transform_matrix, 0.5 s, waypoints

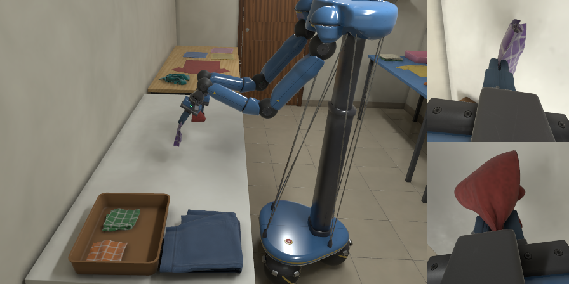R 638 -69 167, 13 0 -99, 99 -1 13, 18. L 704 142 220, 52 0 -85, -85 0 -52, 3. Base. Camera 460 1791 950, 4 -89 -45, -100 -6 2
right matrix: 0.010 0.991 0.134 0.638 1.000 -0.009 -0.002 -0.069 -0.001 0.134 -0.991 0.167; gripper: 0.018
left matrix: -0.002 -0.855 0.519 0.704 -1.000 0.002 -0.001 0.142 0.000 -0.519 -0.855 0.220; gripper: 0.003
base: 0.000 0.000 0.000

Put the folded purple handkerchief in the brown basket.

right matrix: 0.006 0.991 0.135 0.637 1.000 -0.006 -0.002 -0.069 -0.001 0.135 -0.991 0.167; gripper: 0.009
left matrix: -0.002 -0.855 0.519 0.703 -1.000 0.002 -0.001 0.143 0.000 -0.519 -0.855 0.220; gripper: 0.000
base: 0.004 0.020 0.000
